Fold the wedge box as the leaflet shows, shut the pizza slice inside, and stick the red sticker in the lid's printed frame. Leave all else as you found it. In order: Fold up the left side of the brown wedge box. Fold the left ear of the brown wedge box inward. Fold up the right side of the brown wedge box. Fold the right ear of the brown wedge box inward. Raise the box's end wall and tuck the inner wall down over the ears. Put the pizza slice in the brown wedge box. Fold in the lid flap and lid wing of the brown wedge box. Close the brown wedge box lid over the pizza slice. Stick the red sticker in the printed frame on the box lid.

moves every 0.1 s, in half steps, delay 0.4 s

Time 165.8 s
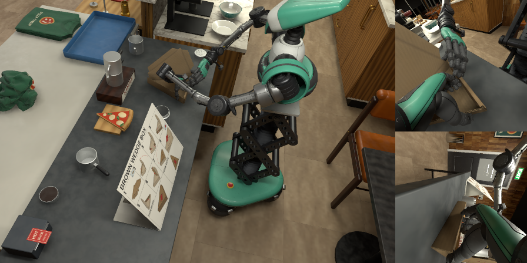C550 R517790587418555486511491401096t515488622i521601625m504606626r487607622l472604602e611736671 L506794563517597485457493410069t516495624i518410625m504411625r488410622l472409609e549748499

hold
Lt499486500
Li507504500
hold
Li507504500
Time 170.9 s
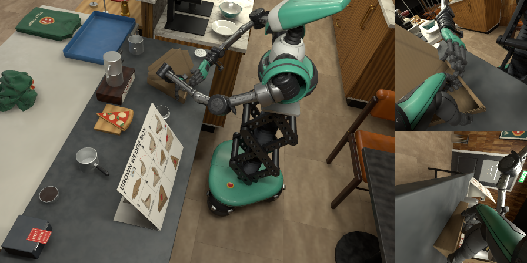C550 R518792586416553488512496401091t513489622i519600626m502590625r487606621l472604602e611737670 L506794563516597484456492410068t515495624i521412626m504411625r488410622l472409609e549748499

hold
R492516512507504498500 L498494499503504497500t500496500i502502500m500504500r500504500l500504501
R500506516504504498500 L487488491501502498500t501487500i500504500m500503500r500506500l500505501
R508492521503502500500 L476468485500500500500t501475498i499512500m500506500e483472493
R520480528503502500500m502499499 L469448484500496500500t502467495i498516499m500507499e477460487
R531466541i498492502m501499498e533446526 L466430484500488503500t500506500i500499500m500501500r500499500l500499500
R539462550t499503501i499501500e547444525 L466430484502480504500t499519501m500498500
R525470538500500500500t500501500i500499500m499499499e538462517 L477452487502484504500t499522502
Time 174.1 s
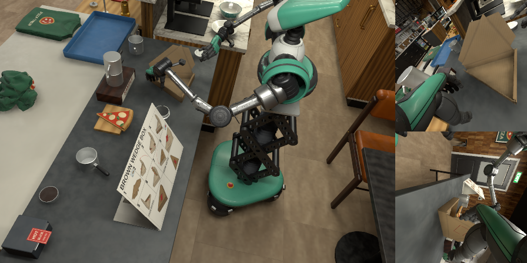C550 R532773619416553488512496401079t514494623i519586629m504591625r487606621l472604602e636708678 L476765547503600502551501414060t515491624i521416626m504416625r488415622l472413610e549742475

L455514439503460508500
L453518435503460508500
L452520434502460507500
L453520435503460508500
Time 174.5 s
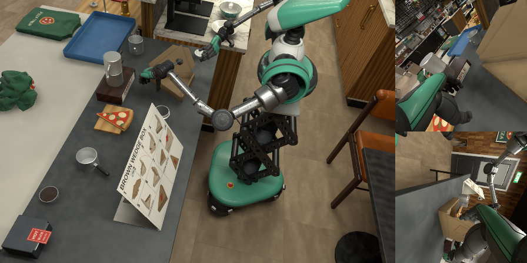C550 R532773619416553488512496401079t514494623i519586629m504591625r487606621l472604602e636708678 L468764539496600504573505432060t515491624i521416626m504416625r488415622l472413610e551743471

L453520435502460510500
L453520432502460510500e506500490
L452520434501460508500
L455520436502462507500
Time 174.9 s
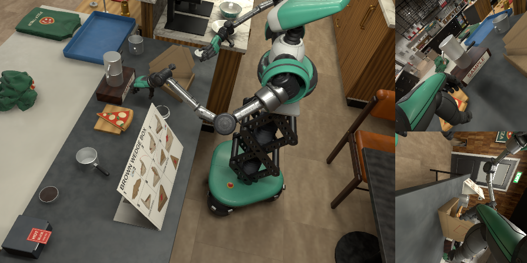C550 R532773619416553488512496401079t514494623i519586629m504591625r487606621l472604602e636708678 L458768526490599505588511454060t515491624i521416626m504416625r488415622l472413610e554745468

L471514461500474506500
L489506482
hold
hold
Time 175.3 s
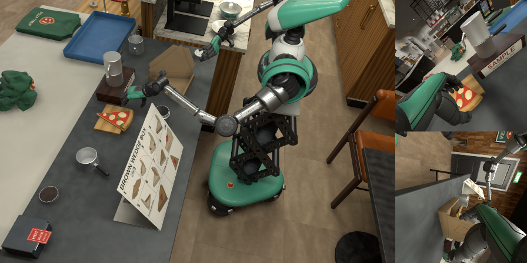C550 R532773619416553488512496401079t514494623i519586629m504591625r487606621l472604602e636708678 L449772513483599503597517481060t515491624i521416626m504416625r488415622l472413610e554745468

hold
hold
hold
R503498497
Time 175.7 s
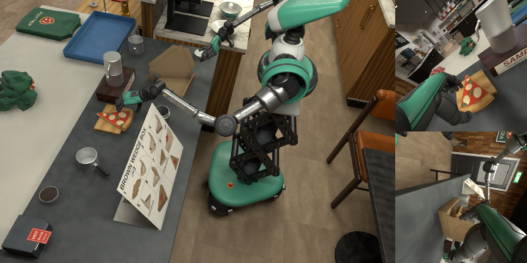C550 R532773619416553488512496401079t514494623i519586629m504591625r487606621l472604602e636708678 L446773509481598502598519489060t515491624i521416626m504416625r488415622l472413610e554745468

L500498500
hold
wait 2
L500530500502506504500
L498560499503510508500
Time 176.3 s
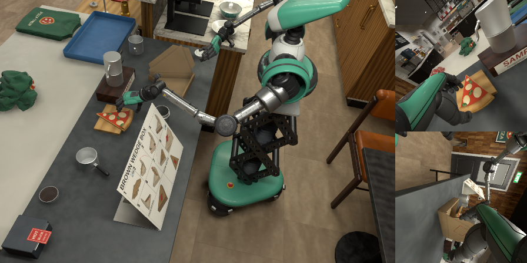C550 R533772619416553488512496401079t514494623i519586629m504591625r487606621l472604602e636707678 L446773509481598502598519488060t515491624i521416626m504416625r488415622l472413610e554745468

L500576497502508507500
L500562497500506506500
L500552500
L501546498
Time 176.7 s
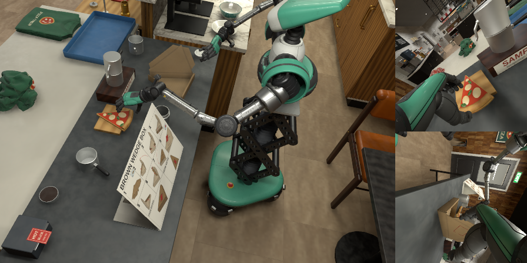C550 R533773619416553488512496401079t514494623i519586629m504591625r487606621l472604602e636707678 L446779509479598503597521485060t515491624i521416626m504416625r488415622l472413610e556747467

L500528500502500501500
hold
hold
hold
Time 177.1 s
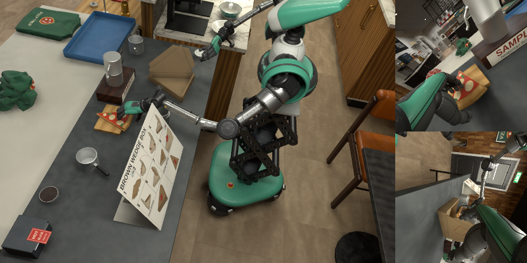C550 R533772619416553488512496401079t514494623i519586629m504591625r487606621l472604602e636707678 L446790509477597504596524483060t515491624i521416626m504416625r488415622l472413610e558751468

hold
hold
L502498501
hold
L500498500
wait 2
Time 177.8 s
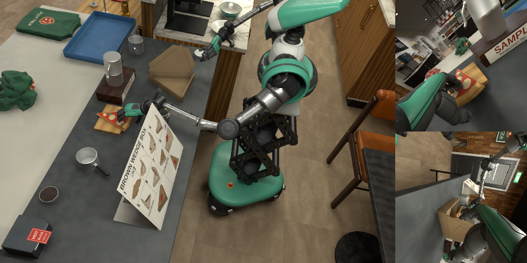C550 R533772619416553488512496401079t514494623i519586629m504591625r487606621l472604602e636707678 L446791509476597504595524483060t515491624i521416626m504416625r488415622l472413610e559751468

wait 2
L500502500
L500504500
L500506500
hold
L501504498
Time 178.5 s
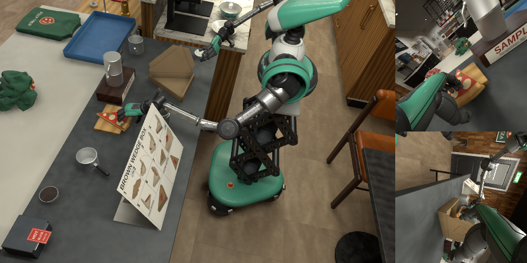C550 R533772619416553488512496401079t514494623i519586629m504591625r487606621l472604602e636707678 L446791509476597504595524483060t515491624i521416626m504416625r488415622l472413610e559751469

L501504498
L501504498
L500504500
L500506500
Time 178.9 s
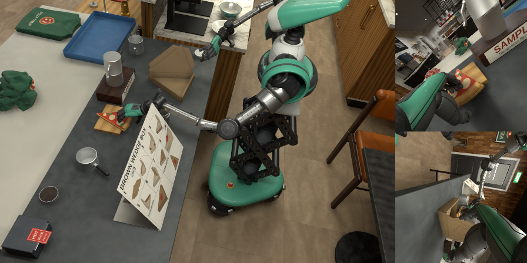C550 R533772619416553488512496401079t514494623i519586629m504591625r487606621l472604602e636707678 L446792509476597504595524483060t515491624i521416626m504416625r488415622l472413610e559751469

L500506500
L500500500
hold
Lm500500501
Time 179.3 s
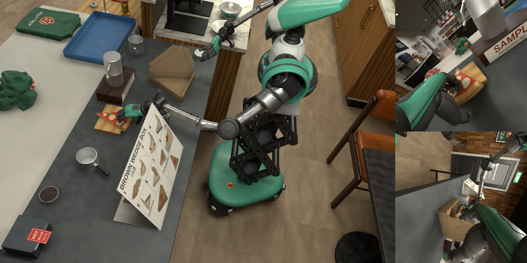C550 R533772619416553488512496401079t514494623i519586629m504591625r487606621l472604602e636707678 L446793509476597504595525483060t515491624i521416626m504415625r488415622l472413610e559752469

hold
hold
hold
L500496500t500496500i500503500m500504500r500504500l500503500
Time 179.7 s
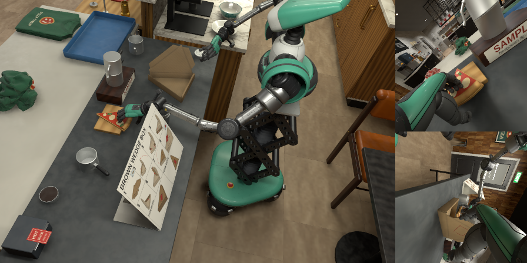C550 R533772619416553488512496401079t514494623i519586629m504591625r487606621l472604602e636707678 L446792509476597504595525483060t515491624i521416626m504416625r488415622l472413610e559752469

L498492499t500495500i500504500m500505500r500505500l500504500
Lt500495500m500505500
Lt500496500i500504500m500506500r500505500l500503499
Lt500496500i500505500m500506500r500505500l500503500
Lt500496500i500506500m500506500r500505500l500504500
Lt500496500i500506500m500503500r500505500l500505500
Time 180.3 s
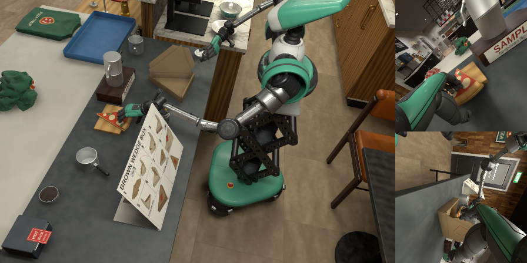C550 R533773619416553488512496401079t514494623i519586629m504591625r487606621l472604602e636707678 L445792509476597504595524483054t515488624i521419626m504419626r488418622l472416610e559751469

Lt500496500i500507499m500500499r500506500
Lt500496500i500507499r500506500l500504500
Lt500496500i500507500r500506500l500505500
Lt500496500m500499500r500506500l500505500
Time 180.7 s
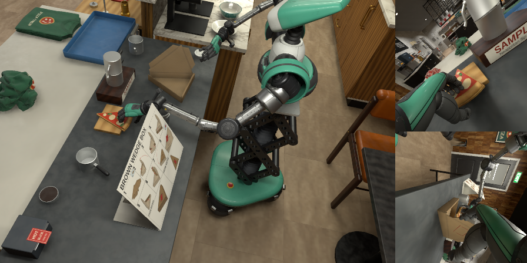C550 R533772619416553488512496401079t514494623i519586629m504591625r487606621l472604602e636707678 L445792509476597504595524483043t515483624i521424626m504425626r488424622l472420609e558751469

Lt500496500i500499500r500506500l500505500
Lt499500500i500501500r500501499l500505500
Lt500495499i500504499m500501500r500502499
Lt500490498i500508499m500503500r500503499
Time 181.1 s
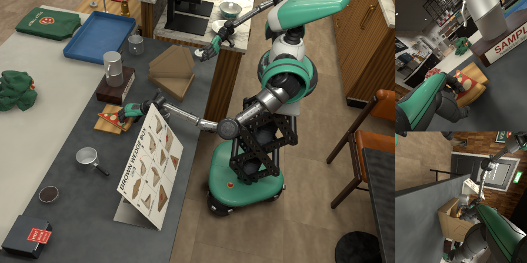C550 R533772619416553488512496401079t514494623i519586629m504591625r487606621l472604602e636707678 L445791509476597504595524483036t515479624i521431626m504425625r488431622l472426609e558751469

Lt501485497i499509498r500502499
Lr500502499
L500502500498500499500t501485497i499510498m500503500r500503499l500502500
Lr500503499
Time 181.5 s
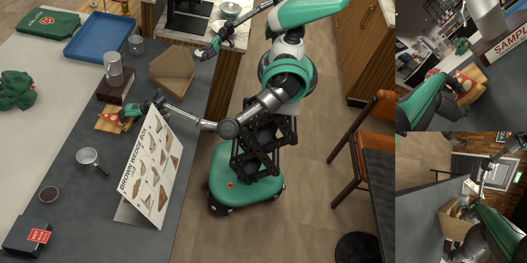C550 R533772619416553488512496401079t514494623i519586629m504591625r487606621l472604602e636707678 L445791509476597504595524483034t515478624i521432626m504425625r488432622l472432609e559751469

Li500511497m500503499l500502500
hold
Lt501485496i500512497m500502499l500502500
hold
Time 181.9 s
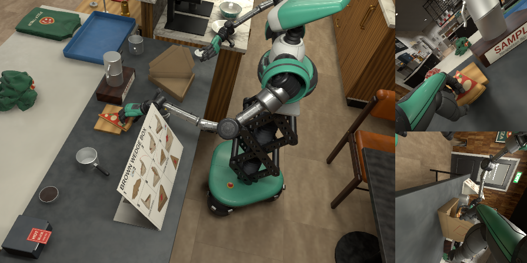C550 R533772619416553488512496401079t514494623i519586629m504591625r487606621l472604602e636707678 L445791509476597504595524483029t515475624i521433626m504429625r487432622l472434609e558751469

L501498498
L501486498
L500468500
L499446502
L502428504
L506414505
L517414517
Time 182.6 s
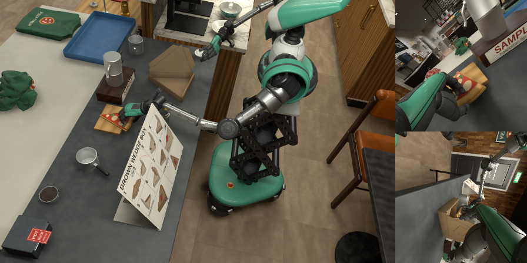C550 R533773619416553488512496401079t514494623i519586629m504591625r487606621l472604602e636707678 L446790509477597504596524483027t515474624i521434626m504431624r487433621l472436609e558751468

L536432537500502500500
L555454556500504500500
L565472565500506500500
L568484571
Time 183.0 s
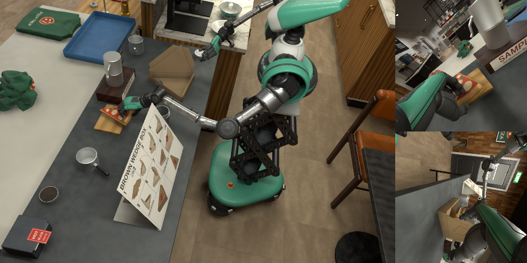C550 R533772619416553488512496401079t514494623i519586629m504591625r487606621l472604602e636707678 L446776509476597504596524483026t515474624i521434626m504431624r487433621l472436609e557747466

L570490572501504498500t501488497
L568494574501504498500e508514507
L567496575500506500500
L566502577498506499500
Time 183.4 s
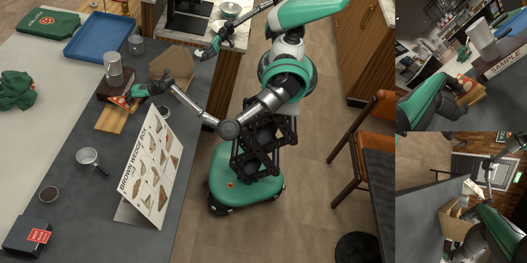C550 R533772619416553488512496401079t514494623i519586629m504591625r487606621l472604602e636707678 L457767520476597504595524480025t515473624i521434626m504431624r487433621l472436609e559750465

L565508578500506497500
L559510578
L558514580500504500500
L556516581500506500500
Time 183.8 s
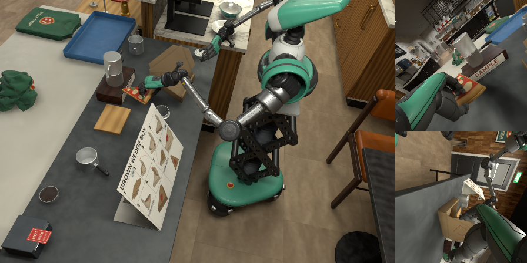C550 R533773619416553488512496401079t514494623i519586629m504591625r487606621l472604602e636707678 L470766535476597505594524477025t515473624i521435626m504431624r487433621l472436609e560753468

L558516580500506500500
L558516580500506500500
L558516580
L558516580500504500500e502512547
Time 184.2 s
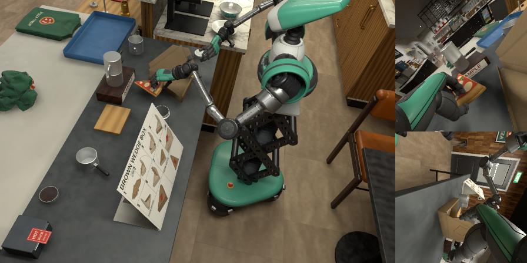C550 R533772619416553488512496401079t514494623i519586629m504591625r487606621l472604602e636707678 L482769551477597506594524475025t515473624i521435626m504431624r487433621l472436609e561757475

L558514580500506500500
L548512569
L528508541
hold
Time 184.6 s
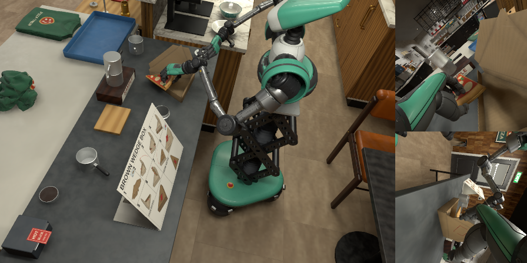C550 R533772619416553488512496401079t514494623i519586629m504591625r487606621l472604602e636707678 L493772567477597507593524472025t515473624i521435626m504431624r487433621l472436609e561761485

L500498497
hold
hold
hold
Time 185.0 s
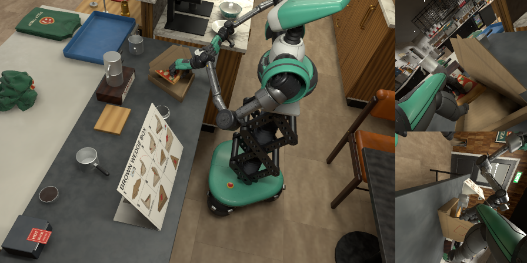C550 R533773619416553488512496401079t514494623i519586629m504591625r487606621l472604602e636707678 L501774579477597507592524470025t515473624i521436626m504431624r487433621l472436609e562762491

L505520507502504504500
L508542512503506505500
L509556514503508505500
L506550511502506504500
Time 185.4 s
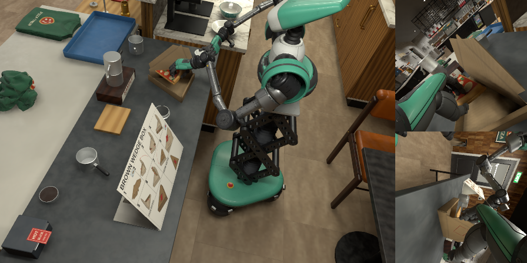C550 R533772619416553488512496401079t514494623i519586629m504591625r487606621l472604602e636707678 L501774578478597507592524470025t515473624i521436626m504431624r487433621l472436609e562762491

L505546507t502488497i499511497m500501500r501502500l500501500
L503540503500502503500
L500538500
L501534498502500501500e505504494
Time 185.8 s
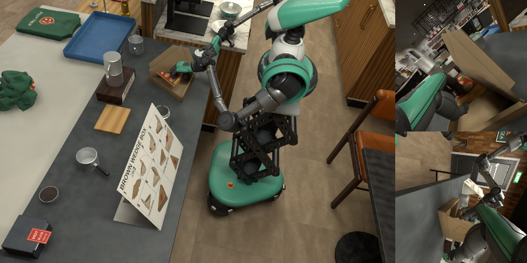C550 R533772619416553488512496401079t514494623i519586629m504591625r487606621l472604602e636707678 L502782581475596509590527466025t515473624i521436626m504431624r487433621l472436609e565765489

L500522500
hold
L500498500
hold
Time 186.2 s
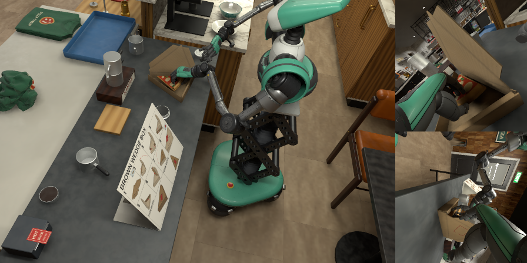C550 R533772619416553488512496401079t514494623i519586629m504591625r487606621l472604602e636707678 L502791581474596510589528465024t515473624i521436626m504432624r488434621l472437609e568766488

hold
hold
hold
L500502500
L500506500
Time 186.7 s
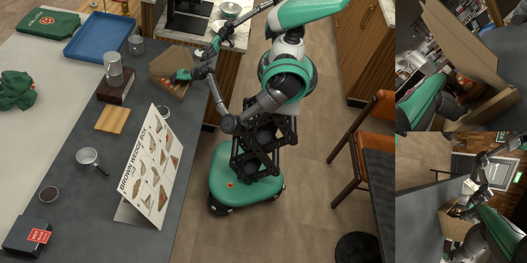C550 R533772619416553488512496401079t514494623i519586629m504591625r487606621l472604602e636707678 L503793581474596510590528465024t515473624i521436626m504432624r488434621l472437609e568766488

L500508500
L501508498
L501506498
L501506498
L500498500
hold
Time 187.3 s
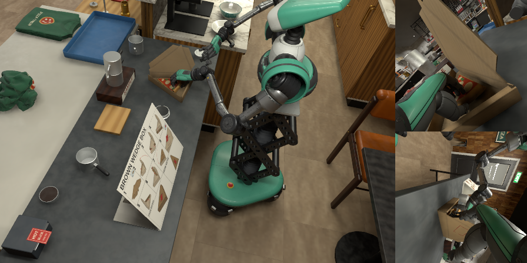C550 R533772619416553488512496401079t514494623i519586629m504591625r487606621l472604602e636707678 L502794582474596510589528465024t515473624i521436626m504432624r488434621l472437609e568767488

hold
hold
hold
hold
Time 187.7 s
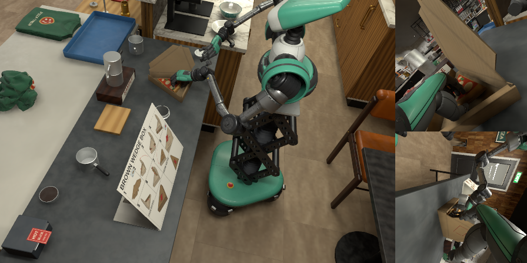C550 R533772619416553488512496401079t514494623i519586629m504591625r487606621l472604602e636707678 L503794581474596510589528465024t515473624i521436626m504432624r488434621l472437609e568767488

L500500500t502491498i500508498
Lt500497499i500502499r500501500
Lt500501500i500499500m500499500r500499500l500499500
L500498500t500502500i500499500m500498500r500498500l500498500
L500496500t500502500i500498500m500497500r500497500l500497500
Lt500503500i500498500m500497500r500497500l500497500
L500494500t500506500i500493499m500495500r500494500l500493500
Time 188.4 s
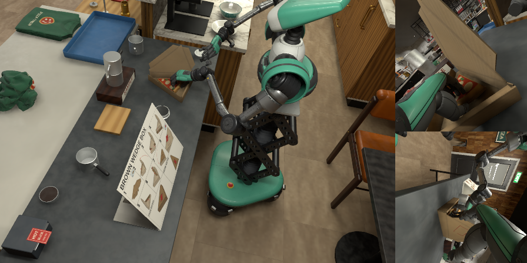C550 R533772619416553488512496401079t514494623i519586629m504591625r487606621l472604602e636707678 L502794582474596510589528465025t515473624i521435626m504432624r488434622l472437609e568767488

Li500492500m500496501r500494500l500489500
Lt500506501m500498501l500491500
Lt500505501
hold
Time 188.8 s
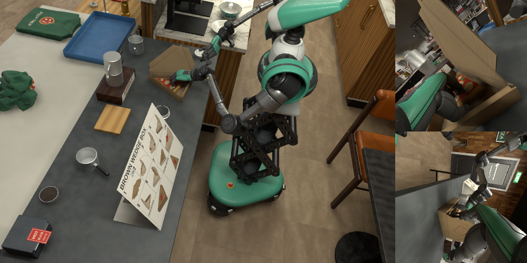C550 R533772619416553488512496401079t514494623i519586629m504591625r487606621l472604602e636707678 L502794582474596510589528465030t515476624i521433626m504429624r488431622l472433609e568767488

hold
hold
hold
R495496503499502502500 Lt500499500
